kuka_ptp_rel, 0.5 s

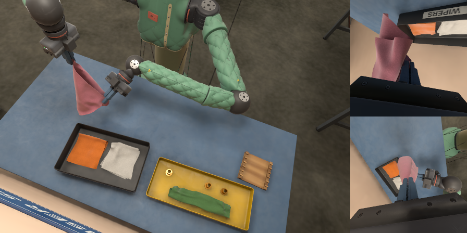R joints 134 30 -111 89 -53 94 150, 765 -103 452, 0 0 -100, -99 13 0, 2. L joints 83 38 -77 125 31 -70 68, 764 -21 226, 83 -38 -42, 41 91 -1, 2. Torso joints 547. Base. Camera 1150 373 1089, -45 -8 -89, -35 93 9

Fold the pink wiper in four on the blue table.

R: PTP_REL {A1 -1.26, A2 -0.80, A3 2.02, A4 -1.43, A5 -0.68, A6 1.37, A7 -9.01}
R: GRIP(0.0)
L: PTP_REL {A1 2.27, A2 0.00, A3 1.07, A4 2.44, A5 8.82, A6 -6.63, A7 1.16}
L: GRIP(0.1)
SET_torso({t1 2.9})
